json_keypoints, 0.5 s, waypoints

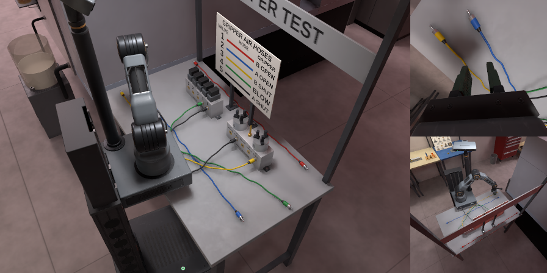R 142 504 116, 4 17 -99, 96 -28 0, 32. Base. Camera -90 -847 1227, 27 61 -75, 91 -41 0
{"arm": {"points": [137.0, 483.7, 234.7, 117.1, 510.9, 116.6, 167.4, 496.2, 116.4]}, "base": [0.0, 0.0, 0.000]}

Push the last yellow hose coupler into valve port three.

{"arm": {"points": [70.0, 562.4, 182.8, 40.7, 579.4, 64.7, 92.6, 587.2, 64.7]}, "base": [-0.1, 0.0, 0.000]}
